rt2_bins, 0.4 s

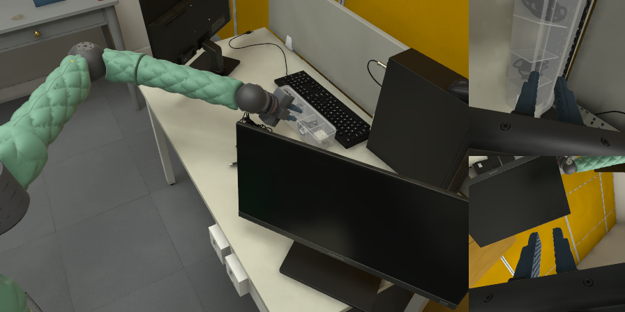R 558 47 245, 9 100 3, -99 9 11, 17. L 571 938 96, 53 57 -63, 43 46 78, 22. Camera 742 -66 951, -25 65 -72, 95 31 -5

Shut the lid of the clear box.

0 128 128 128 128 128 128 215 124 124 136 125 130 128 205
